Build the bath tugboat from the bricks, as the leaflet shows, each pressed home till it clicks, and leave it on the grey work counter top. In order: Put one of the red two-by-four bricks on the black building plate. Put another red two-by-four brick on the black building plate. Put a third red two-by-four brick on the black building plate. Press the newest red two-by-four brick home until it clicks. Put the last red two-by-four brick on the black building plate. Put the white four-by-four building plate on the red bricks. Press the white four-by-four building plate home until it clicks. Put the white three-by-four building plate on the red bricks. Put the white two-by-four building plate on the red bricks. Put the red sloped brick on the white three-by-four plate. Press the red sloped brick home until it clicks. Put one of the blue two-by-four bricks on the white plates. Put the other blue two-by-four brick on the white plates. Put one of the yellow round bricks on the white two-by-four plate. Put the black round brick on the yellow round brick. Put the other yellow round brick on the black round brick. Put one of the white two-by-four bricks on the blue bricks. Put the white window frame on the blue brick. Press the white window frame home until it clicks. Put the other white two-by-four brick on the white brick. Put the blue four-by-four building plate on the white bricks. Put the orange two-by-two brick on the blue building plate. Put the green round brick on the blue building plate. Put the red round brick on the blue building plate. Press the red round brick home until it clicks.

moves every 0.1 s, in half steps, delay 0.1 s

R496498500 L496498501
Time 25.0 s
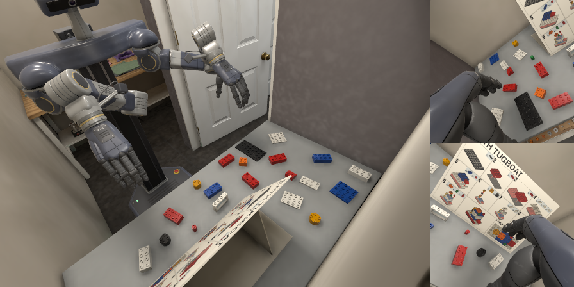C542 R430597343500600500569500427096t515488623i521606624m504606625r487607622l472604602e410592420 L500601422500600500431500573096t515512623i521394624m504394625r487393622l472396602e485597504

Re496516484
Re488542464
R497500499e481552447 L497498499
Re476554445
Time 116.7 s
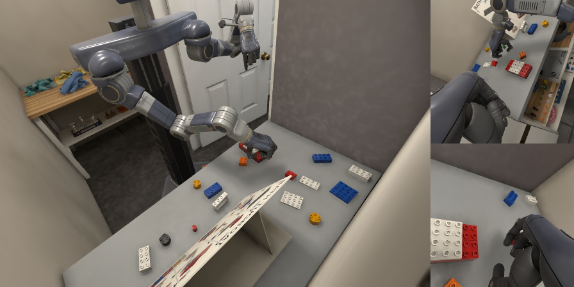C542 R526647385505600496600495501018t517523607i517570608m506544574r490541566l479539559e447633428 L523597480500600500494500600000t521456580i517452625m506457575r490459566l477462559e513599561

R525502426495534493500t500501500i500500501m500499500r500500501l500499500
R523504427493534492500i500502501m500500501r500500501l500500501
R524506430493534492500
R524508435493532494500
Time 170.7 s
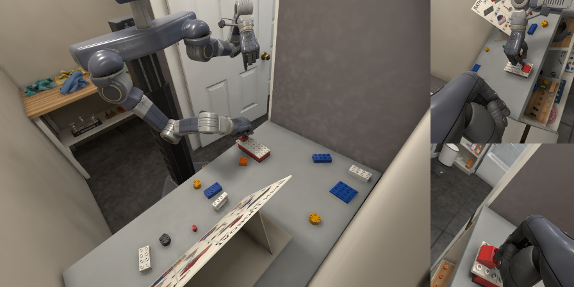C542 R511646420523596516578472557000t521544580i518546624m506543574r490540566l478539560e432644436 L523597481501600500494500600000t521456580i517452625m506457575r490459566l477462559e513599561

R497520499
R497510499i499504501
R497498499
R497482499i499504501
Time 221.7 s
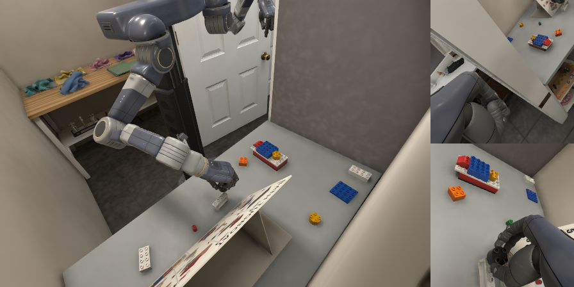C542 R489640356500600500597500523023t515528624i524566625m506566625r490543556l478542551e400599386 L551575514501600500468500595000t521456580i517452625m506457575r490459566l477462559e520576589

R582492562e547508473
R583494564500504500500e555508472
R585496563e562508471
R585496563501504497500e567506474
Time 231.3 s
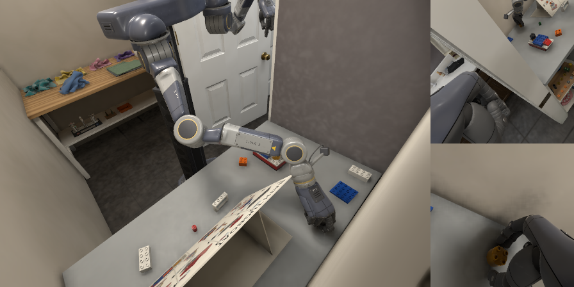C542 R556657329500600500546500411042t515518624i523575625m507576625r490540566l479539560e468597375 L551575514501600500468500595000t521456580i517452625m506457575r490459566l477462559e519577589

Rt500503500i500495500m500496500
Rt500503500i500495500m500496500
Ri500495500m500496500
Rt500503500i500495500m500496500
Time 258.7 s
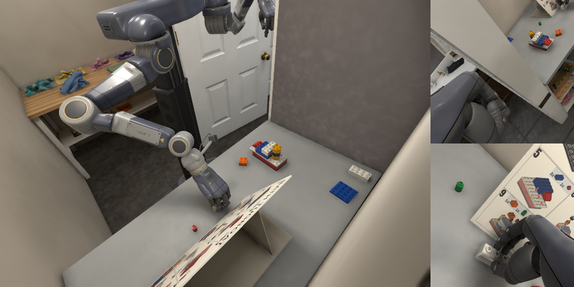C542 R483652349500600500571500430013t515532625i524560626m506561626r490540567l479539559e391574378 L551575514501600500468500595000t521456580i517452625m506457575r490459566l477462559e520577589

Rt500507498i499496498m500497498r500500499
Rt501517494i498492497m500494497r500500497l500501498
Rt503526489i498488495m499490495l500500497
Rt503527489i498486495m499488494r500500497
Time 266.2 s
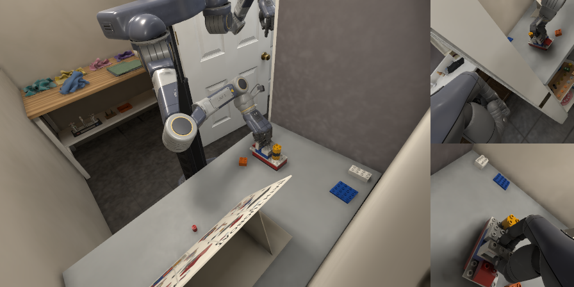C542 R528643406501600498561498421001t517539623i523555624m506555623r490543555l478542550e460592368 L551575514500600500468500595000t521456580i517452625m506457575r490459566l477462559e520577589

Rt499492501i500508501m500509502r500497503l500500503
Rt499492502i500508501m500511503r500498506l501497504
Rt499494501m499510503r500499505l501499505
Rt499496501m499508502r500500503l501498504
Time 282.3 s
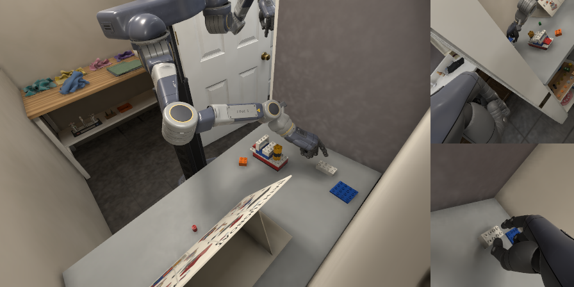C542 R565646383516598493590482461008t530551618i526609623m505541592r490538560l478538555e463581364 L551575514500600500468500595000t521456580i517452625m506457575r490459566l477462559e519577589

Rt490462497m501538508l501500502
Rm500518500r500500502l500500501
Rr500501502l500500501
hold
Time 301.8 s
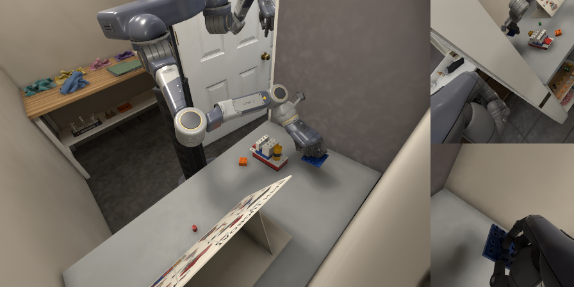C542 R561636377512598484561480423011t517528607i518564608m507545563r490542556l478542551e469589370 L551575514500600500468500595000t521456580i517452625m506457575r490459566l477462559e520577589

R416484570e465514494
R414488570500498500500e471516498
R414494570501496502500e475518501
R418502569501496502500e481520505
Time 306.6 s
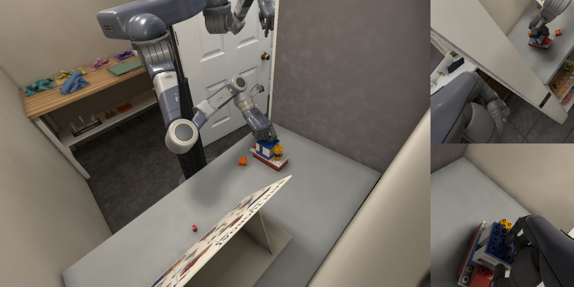C542 R529641404504599486560486421020t516522606i517571605m507544565r490541557l478541551e459600374 L551575514500600500468500595000t521456580i517452625m506457575r490459566l477462559e520577589

R497482499i499502502r500500502
R497468499m500500501l501500502
R497476499i500501500m500500503r500500502e509490494
R498492501i500501500m500500504r500500502l500500502
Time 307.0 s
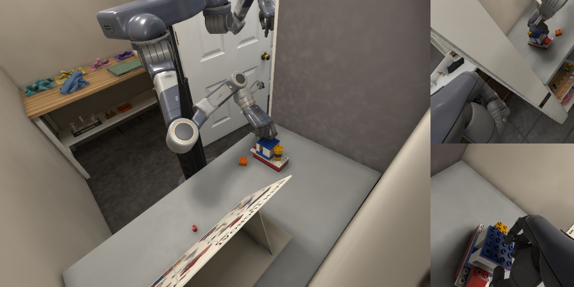C542 R529636403504599486560486421023t516520606i517573607m507544569r490540560l479539554e460599373 L551575514500600500468500595000t521456580i517452625m506457575r490459566l477462559e520577589

Rm499500504r500500502
Rr500500502l500500502
R497496499r500500502
R497480499m500500501r500500502l501500502
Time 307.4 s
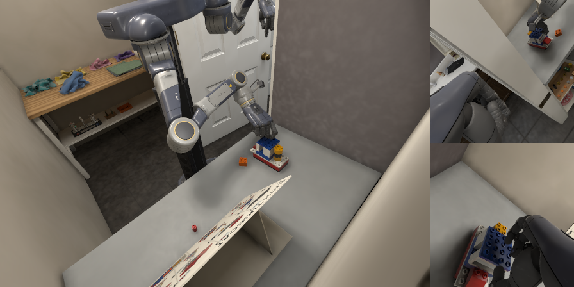C542 R529636403504599486560486421023t516520606i517574607m506543573r490540562l478539556e460599373 L551575514500600500468500595000t521456580i517452625m506457575r490459566l477462559e520577589

R497466499r500500502
R498476501r500500502l500500502
R498492501r500500502l500500502
Ri500500501
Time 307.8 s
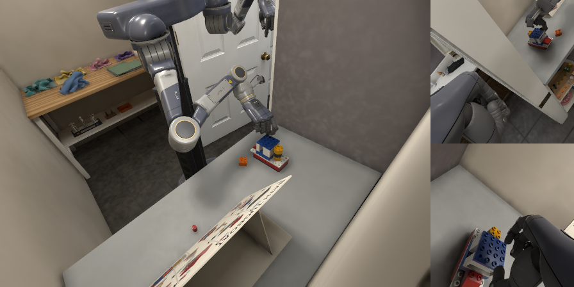C542 R529631403504599486560486421023t516520606i517574607m506543574r490540565l478539559e462598372 L551575514500600500468500595000t521456580i517452625m506457575r490459566l477462559e520577589

hold
Rt501499500
Rt501498504i500504505m500500504
Rt503490513i501514514m499505522
Rt501480517i502525516m499528544
Rt498473512i504526509m500552543
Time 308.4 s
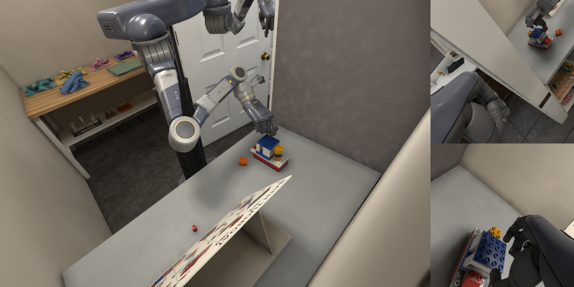C542 R529631403504599486560486421045t518510619i517590622m505549600r490540566l478539560e462598372 L551575514500600500468500595000t521456580i517452625m506457575r490459566l477462559e520577589

Rt498478504i506513503m501555526
Rt498488500i505505500m501536507
Ri503501500m501516500
hold
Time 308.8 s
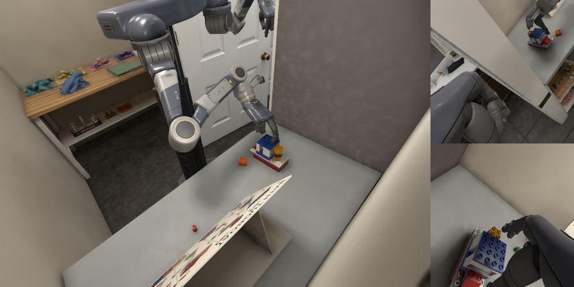C542 R529631403504599486560486421096t516488623i523604625m506603626r490540566l478539560e462598372 L551575514500600500468500595000t521456580i517452625m506457575r490459566l477462559e520577589

R496492500t499505501i500494501m500496500
R493460498t499513501i500489501m500488500
R490426495t500515501i500487500m500488500e520474490
R470420488t500512500i500489500m500488500e505466479
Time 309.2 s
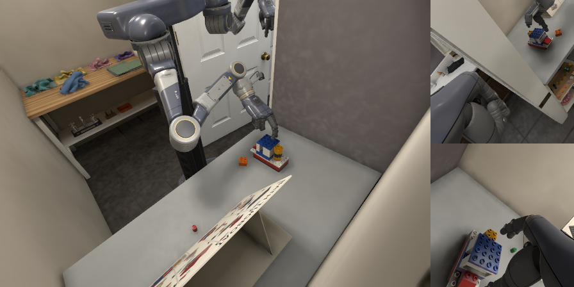C542 R529625403504599486560486421084t515497625i523596626m506597625r490540566l478539560e462597372 L551575514500600500468500595000t521456580i517452625m506457575r490459566l477462559e520577589

R451434479502498499500t500511500i500489500m500488500e476446460
R452470476506486498500t500513500i500488500m500488500e436454457
R460506479510474498500t500502500i501494500e395482468
R463526482512468497500t500511499i500497500m500496499r500500499l500500499e369500483
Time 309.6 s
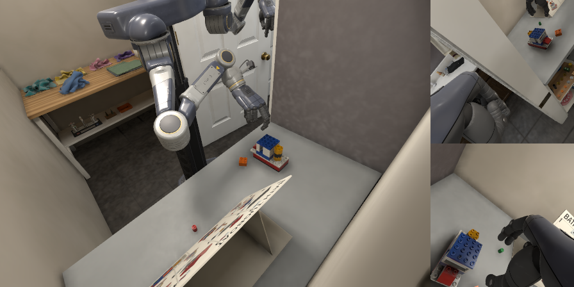C542 R520615399506599489566488426054t515512625i523581625m506582625r490540566l478539560e457587365 L551575514500600500468500595000t521456580i517452625m506457575r490459566l477462559e520577589

R466534485512466497500t500501500i500497500m500497500r500500501l501500500e359500497
R469542486514466497500t500503500i500496500m500496500r500500501e361494514
R471550486514466499500t501509499i500493499m500494499r500500499l500500499
R473558487514466499500t502525495i499487498m500488497r500500497l500500497
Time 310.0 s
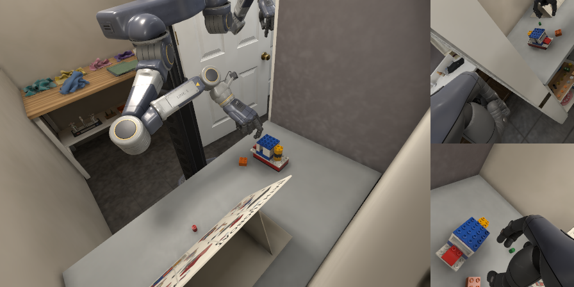C542 R513623397509600501583493444047t515516624i524577625m506578625r490540567l479539560e427586364 L550575514501600500468500595000t521456580i517452625m506457575r490459566l477462559e520577589

R478566487514468499500t500504500i500498500m500498500r500500499l500499500
R482576488513468501500t499491502i500505501m500504502r500500501l500500501
R486580491513468501500t499485502e477458496
R491578493512474502500e499468487
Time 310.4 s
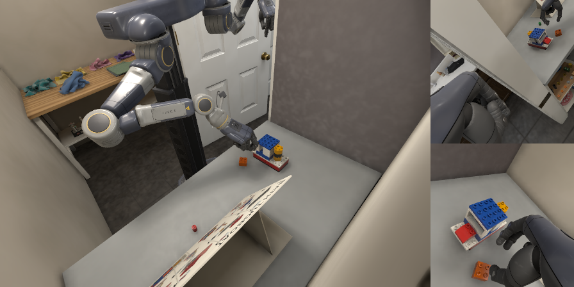C542 R509641395506599515595499469041t515519625i523576626m506576625r490540566l478539559e407579369 L550575514501600500468500595000t521456580i517452625m506457575r490459566l477462559e520577589

R496568495507482502500m500501500e513488489
R497538499503490501500e510498494
R497510499500496500500e503496497
hold
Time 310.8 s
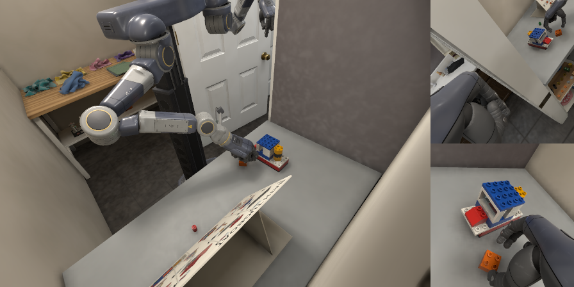C542 R508651394504598519597500478045t515517624i523577626m506577626r490540566l478539559e408578367 L551575514500600500468500595000t521456580i517452625m506457575r490459566l477462559e520577589

hold
hold
hold
R501500502
hold
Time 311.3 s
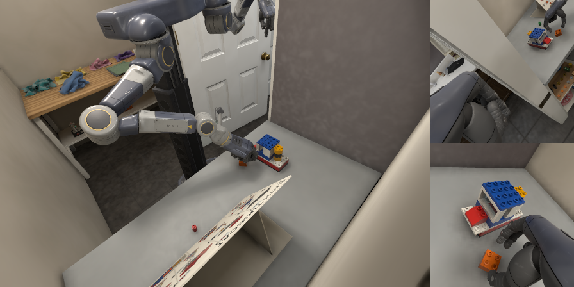C542 R508650394504598519597500478045t515517624i523577626m506577626r490540566l478539559e408577367 L551575514501600500468500595000t521456580i517452625m506457575r490459566l477462559e520577589

R501498502
hold
hold
hold
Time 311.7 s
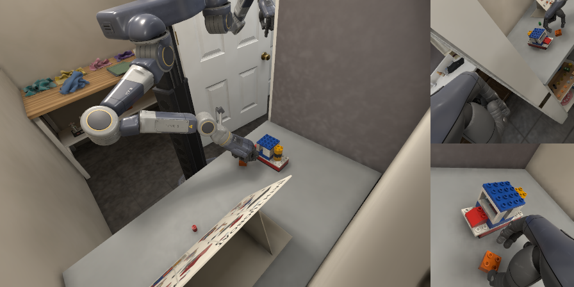C542 R509650394504598519597500478045t515517624i523577626m506577626r490540566l478539559e409578367 L551575514501600500468500595000t521456580i517452625m506457575r490459566l477462559e520577589

R495516504
R494532507
R495530504
R496522501
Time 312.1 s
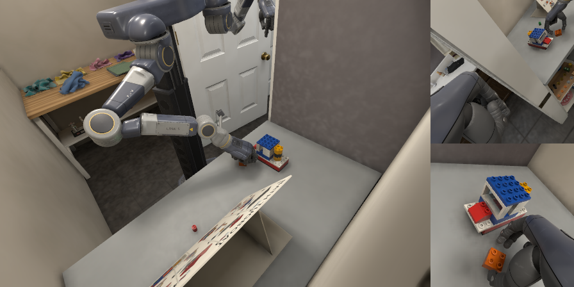C542 R508655395504598519597500478045t515517624i523577626m506577626r490540566l478539559e409581368 L551575514501600500468500595000t521456580i517452625m506457575r490459566l477462559e520577589

R498512501
hold
hold
Rt500504500i500496500m500495500
Rt500505500i500495500
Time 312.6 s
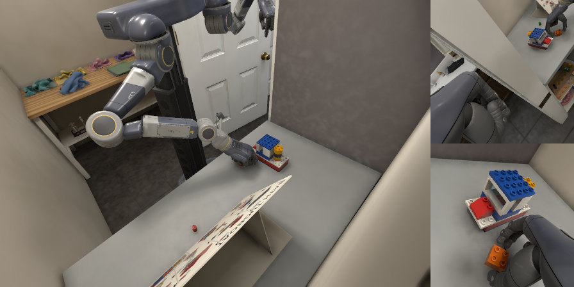C542 R508657395504598519597500478045t515517624i523577626m506577626r490540566l478539559e408583369 L551575514501600500468500595000t521456580i517452625m506457575r490459566l477462559e520577589

Rt500505500i500495500m500495500
Rt500504500i500494500m500495500
Rt500503500i500494500m500495500
Rt500503500i500494500m500494500
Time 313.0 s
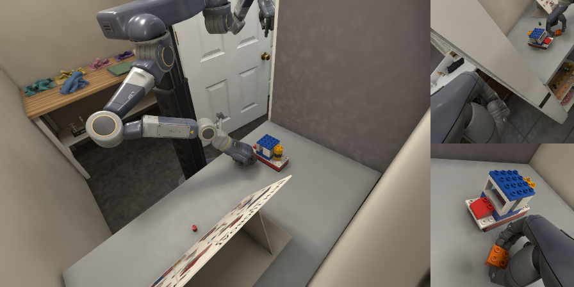C542 R508657395504598519597500478032t515523624i523569626m506570626r490540566l478539559e408583369 L551575514501600500468500595000t521456580i517452625m506457575r490459566l477462559e520577589

Rt500504500i500494500m500494500
Rt500501500i500499500m500499500
Rt501516496i499493498m500494497r500500499l501500499
Rt503531490i498486495m499487494r500500497l501500497
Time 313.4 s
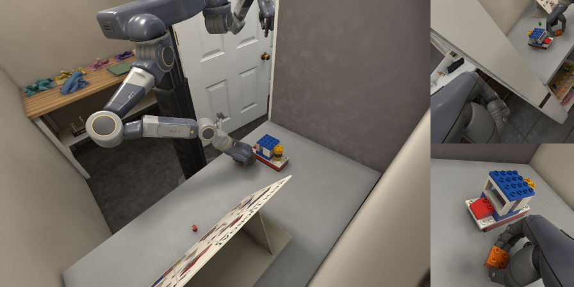C542 R508657395504598519597500478028t515523624i523566626m506566626r490540566l479539559e409583369 L551575514501600500468500595000t521456580i517452625m506457575r490459566l477462559e520577589

Rt504540483i498480492m499482491
Rr500500497l501500497
Rt504539483i497479492m500480491r500500497l501500498
Rl500500498
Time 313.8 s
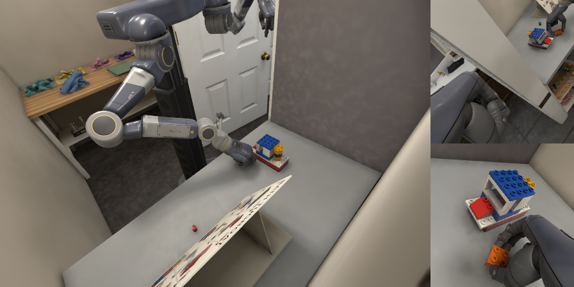C542 R508657395504598519597500478025t515525624i524565625m506566625r490540562l479539556e409583369 L551575514501600500468500595000t521456580i517452625m506457575r490459566l477462559e520577589

Rr500500497l500500498
R498496501
R500476500m497480491r500501497l500501498
R502450499499502498500
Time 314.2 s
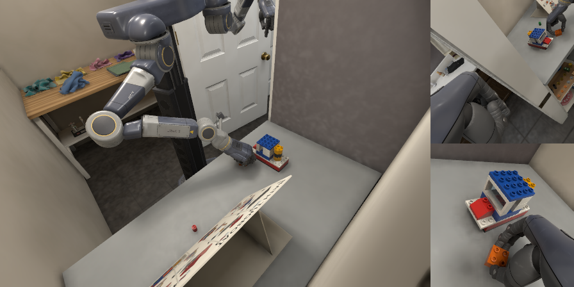C542 R508655395504598519597500478025t515525624i523565625m508566625r490540559l479540553e408582369 L551575514501600500468500595000t521456580i517452625m506457575r490459566l477462559e520577589

R509426501499510498500
R519410503500520500500t505539483r499501499l500501499e509488490
R534404504500528500500
R551408504500532500500
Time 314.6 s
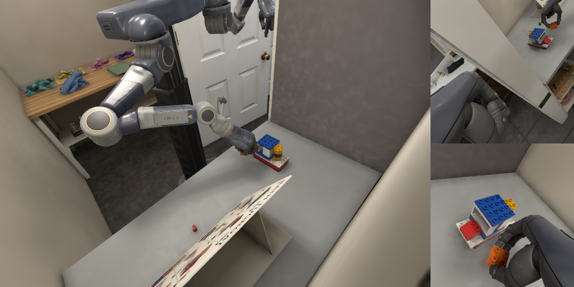C542 R513636395507598518593500464025t516525624i523565625m506565625r490541557l478541552e411579367 L550575514501600500468500595000t521456580i517452625m506457575r490459566l477462559e520577589

R564424505500534500500r500501499l500501499e595516473
R571442506500536500500e617512475
R571468504500538500500e617514486
R562492506500536500500e607518499
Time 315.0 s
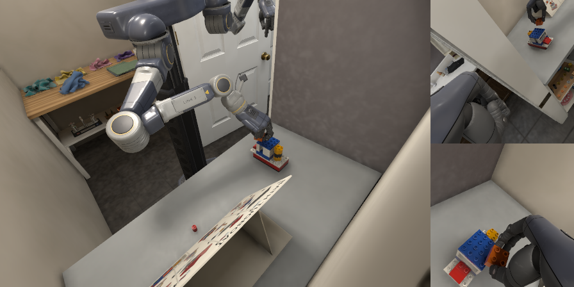C542 R528624396511598515580500440025t516525624i523565625m506565625r490542556l478542551e434583362 L551575514500600500468500595000t521456580i517452625m506457575r490459566l477462559e520577589

R545518504500532500500e578524508
R527536502500526500500e548528513
R512526502499514498500
R501508502499504498500
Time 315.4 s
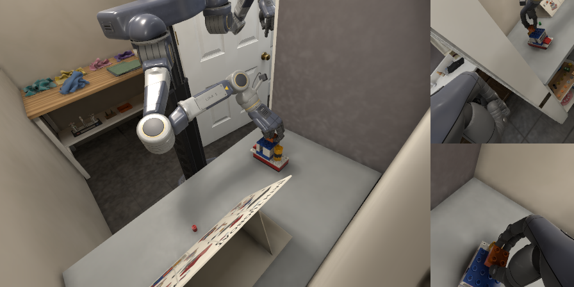C542 R536629396514598513568500426025t516525624i523565625m506565625r490542556l478542551e446588364 L551575514500600500468500595000t521456580i517452625m506457575r490459566l477462559e520577589

hold
hold
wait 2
R497500499
R497498497
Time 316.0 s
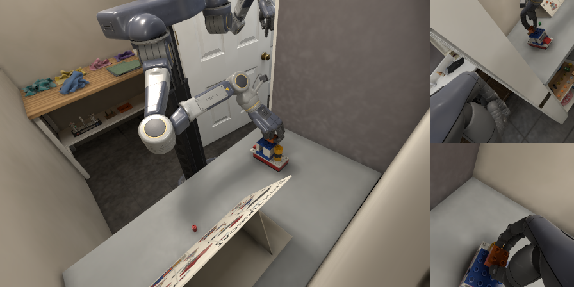C542 R536629396514598513567500426025t516525624i523565625m506565625r490542556l478542551e446588364 L551575514500600500468500595000t521456580i517452625m506457575r490459566l477462559e520577589

hold
hold
Rt503539483r500501499
hold
R498506501
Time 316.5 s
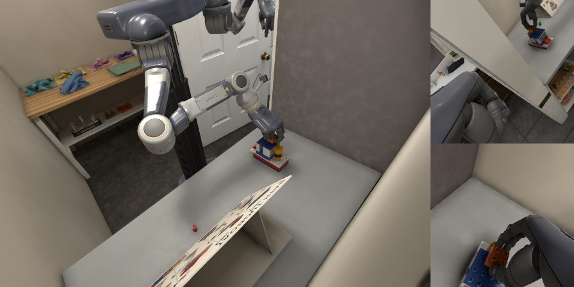C542 R536629396514598513567500426025t516525624i523565625m506565625r490542556l478542551e446588364 L551575514501600500468500595000t521456580i517452625m506457575r490459566l477462559e520577589

R496514501502498499500
R496518501
R497514499500498500500
R498508501
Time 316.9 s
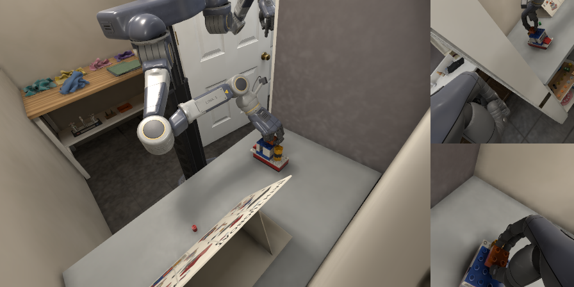C542 R535632396514598514568501427025t515525624i523565625m506565625r490543556l478542551e445589364 L551575514500600500468500595000t521456580i517452625m506457575r490459566l477462559e520577589

hold
hold
hold
R498498501
R498498501500502500500
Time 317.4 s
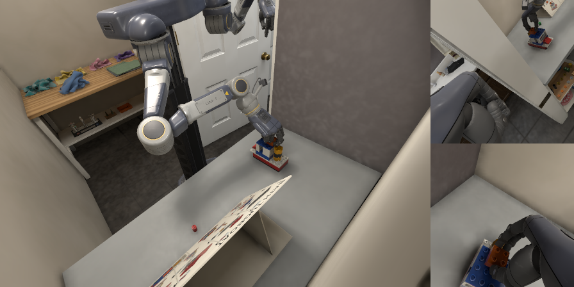C542 R536633396514598514569501427025t515525624i523565625m506565625r490543556l478542551e445589364 L551575514501600500468500595000t521456580i517452625m506457575r490459566l477462559e520577589

hold
R500498500500502500500
R500502500
R498510501
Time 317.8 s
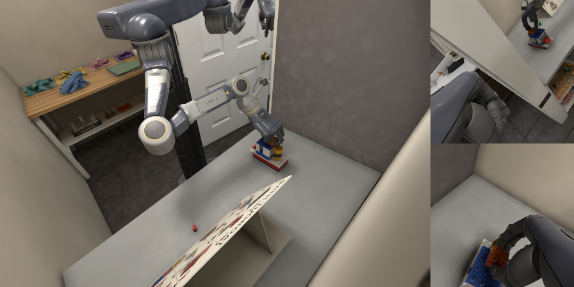C542 R536632396514598514568501426025t515525624i523565625m506565625r490543556l478542551e445590364 L551575514501600500468500595000t521456580i517452625m506457575r490459566l477462559e520577589

R497516499
R497520499
R498524501e501502502
R498528501
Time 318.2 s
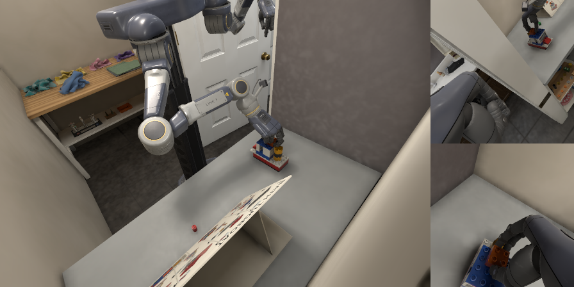C542 R536634396515598513568500426025t515525624i523565625m506565625r490543556l478542551e445591365 L550575514501600500468500595000t521456580i517452625m506457575r490459566l477462559e520577589

R497528499
hold
hold
R498514501
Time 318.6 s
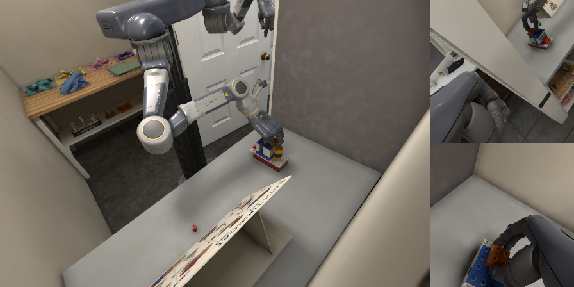C542 R536634396515598513568499426025t515525624i523565625m506565624r490543556l478542551e445590365 L550575514501600500468501595000t521456580i517452625m506457575r490459566l477462559e520577589

R498502501t503531489i499484495m500486494
R498500501t501511498i500494499m500495499
Rt500499500i500501500m500501500
Rt500498500i499502500m499502500
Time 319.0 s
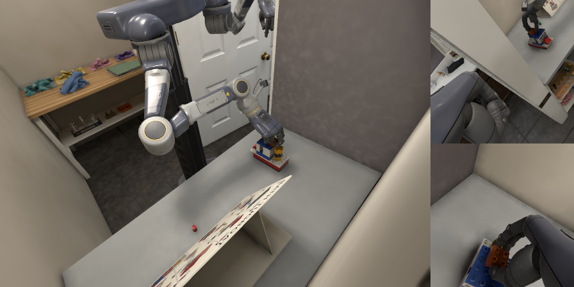C542 R536634396514598514567501426028t515523624i524566625m506566625r490543556l478542551e445590365 L551575514500600500468500595000t521456580i517452625m506457575r490459566l477462559e520577589

Rt500498500i499503500m500503500
Rt500497500i499504500m500504500
Rt500495500i500507500m500507500r500498504l500498504
Rt500497500i501505500m500505500r500499503l500499503
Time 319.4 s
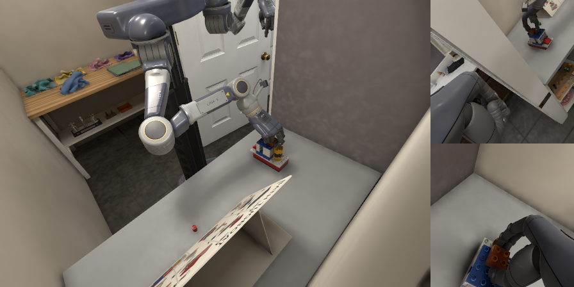C542 R536634396514598514567501426034t515521624i523570625m506570625r490543556l478542551e445590365 L551575514500600500468500595000t521456580i517452625m506457575r490459566l477462559e520577589

Rt500499500r500498507l501498506
Rt500501500r500499504l501500503
R497496499l500500503
R497484499t500501500r500500502l500500502
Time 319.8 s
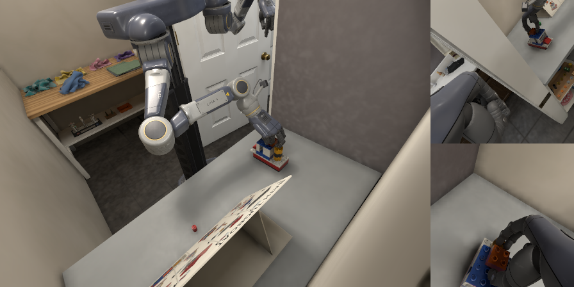C542 R536634396514598514567501426040t515519624i524574625m506574625r490540562l478540556e445590365 L551575514501600500468500595000t521456580i517452625m506457575r490459566l477462559e520577589

R498474501r500500502
R497482503r500500502
Rr500500502l501500501
R497498499
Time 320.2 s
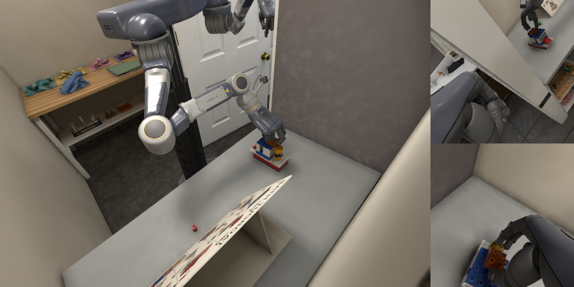C542 R536630396514598514567501426039t515519624i524574625m506574625r490540564l478540558e446589364 L551575514501600500468500595000t521456580i517452625m506457575r490459566l477462559e520577589

Rl500499501
R497496499l500499501
R496484495499506503500
R494472490499514503500
R492480480497526503500e523490498
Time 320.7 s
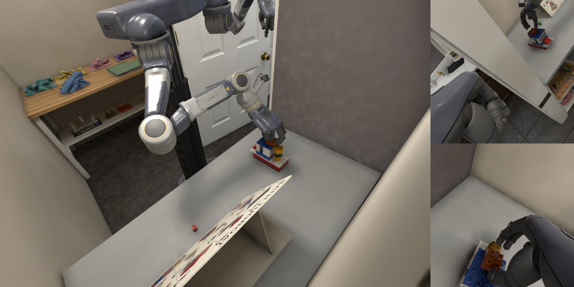C542 R535628395513598513565501424039t515519624i524574625m506574625r490540566l479539560e447588364 L551575514501600500468500595000t521456580i517452625m506457575r490459566l477462559e520577589

R489496468495534504500t500504500i500496500m500496500e523494499
R488508453496536506500t500505500i500495500e514502503
R487516445496536506500t500501500i500499500m500499500e506506504
R482522438496536506500t500509498i500496499m500496499r500500499l500500499e499506503
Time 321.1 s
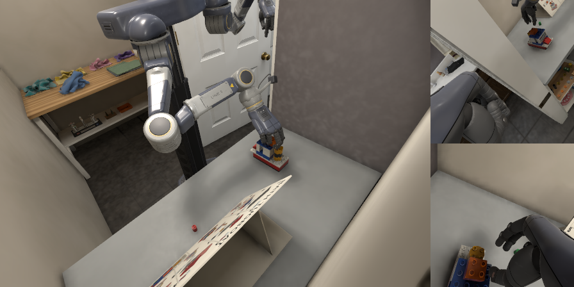C542 R533627387512599507544501410032t515523624i524570625m506570625r490540566l479539560e450587364 L551575514500600500468500595000t521456580i517452625m506457575r490459566l477462559e520577589

R481528435498538507500t500502500i500499500m500498500r500500501l501500500e497508503
R481534430498538507500t500509498i500495499m500496499r500500499l500500499e495510504
R481536430498536507500t500497501i500501501m500501501r500500501l500500501e498510505
R483540434498536507500t500497501m500501501e502512506
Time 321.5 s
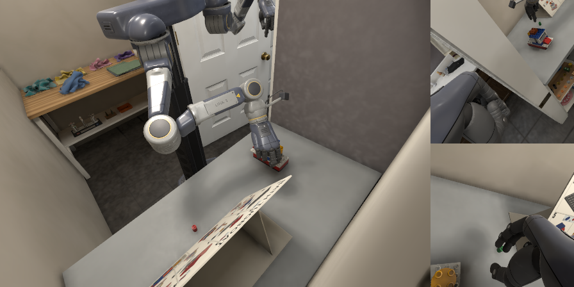C542 R529634371508600502516501401023t515529623i524567625m506568624r490540565l479539559e450589365 L551575514501600500468500595000t521456580i517452625m506457575r490459566l477462559e520577589

R484542438498536505500e510514509
R485542446498536507500e514514509
R488542453498536507500l500500499e521514511
R491546465500532506500e525514514
